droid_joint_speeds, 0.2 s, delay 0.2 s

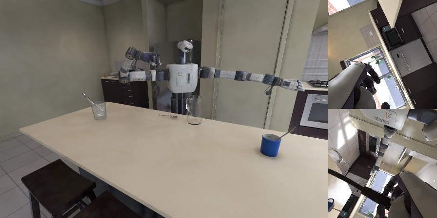R joints 82 85 -44 108 152 -70 -118, 433 -277 1322, 75 55 -36, -60 80 -1, 7, tips 18 31 106, 18 62 107, 6 45 62, -10 43 56, -22 42 51. L joints 68 72 -66 73 11 -56 0, 600 752 1101, -5 95 -31, -100 -6 -1, 26, tips 16 -18 107, 16 -75 108, 6 -43 74, -10 -40 66, -22 -39 59. Torso joints 707. Base. Camera 1573 -411 1373, -94 13 -32, 15 99 -4

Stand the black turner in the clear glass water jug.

[0.19, -0.53, -0.15, 0.14, -0.24, 0.53, 0.11, 1.00, 0.000, 0.000, 0.000, 0.000, 0.000, 0.000, 0.000, 0.000, 0.000, 0.000, 0.000, 0.000, 0.000, 0.000, 0.000, 0.00, -0.01, 0.00, -0.01, 0.00, 0.00, 0.00, 0.73, 0.000, 0.000, 0.000, 0.000, 0.000, 0.000, 0.000, 0.000, 0.000, 0.000, 0.000, 0.000, 0.000, 0.000, 0.000, 0.000, 0.000, 0.000, 0.00]
